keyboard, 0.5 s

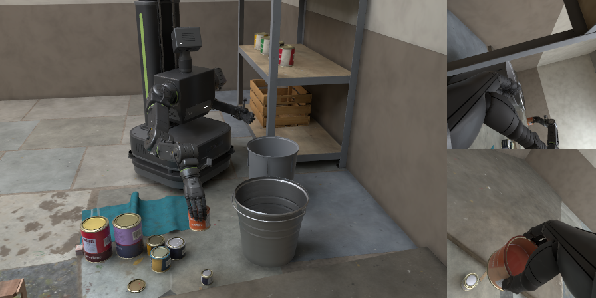R -80 759 1182, 7 100 -5, 27 -7 -96, 63, tips 12 4 105, 18 79 106, 3 80 105, -11 78 102, -23 77 91. L 106 724 2074, -44 -44 -79, -80 -21 56, 81, tips 13 10 103, 18 -89 104, 3 -89 105, -11 -90 102, -24 -88 86. Camera 1047, 0 41 91, 100 0 0

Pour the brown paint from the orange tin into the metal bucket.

R> d101 r40 w38 k5 q8 j3 x15
